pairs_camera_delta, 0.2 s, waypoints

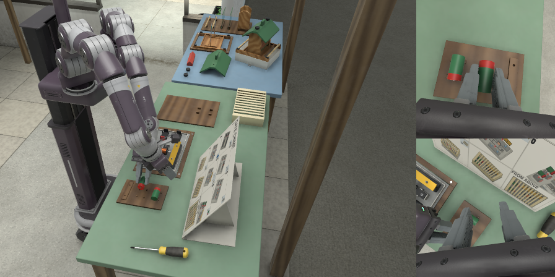R -140 113 1174, 30 53 79, 57 57 -59, 44. L -256 164 1309, -14 99 7, -98 -15 10, 25. Base. Camera 1074, 5 -75 -66

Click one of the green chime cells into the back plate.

R: position x=+0 y=-1 z=+0 rotation rx=-0.1 ry=+0.0 rz=+0.0 grip=+1 | L: position x=+16 y=-45 z=+22 rotation rx=+1.7 ry=+1.6 rz=+1.3 grip=-9 | base forward=+0 left=+0 turn_left=+0.0
